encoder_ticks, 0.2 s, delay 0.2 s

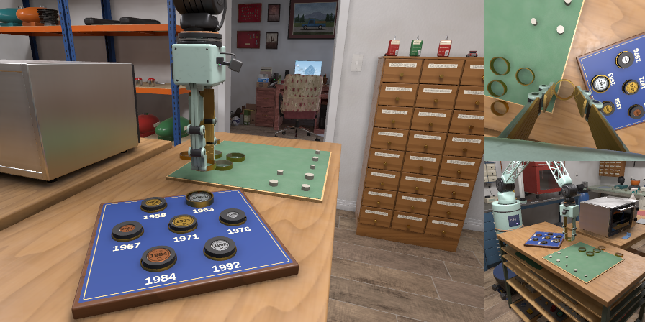R joints -3 52 88 0 39 85, 907 40 942, 1 0 -100, -99 -14 -1, 56. Torso joints 219. Base. Camera 291 -255 1155, 90 29 -31, 32 -95 2
2018,2638,3055,2045,2491,3014,56,219,0,0,2048

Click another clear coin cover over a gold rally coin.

1993,2574,3237,2045,2381,3039,46,219,0,0,2048
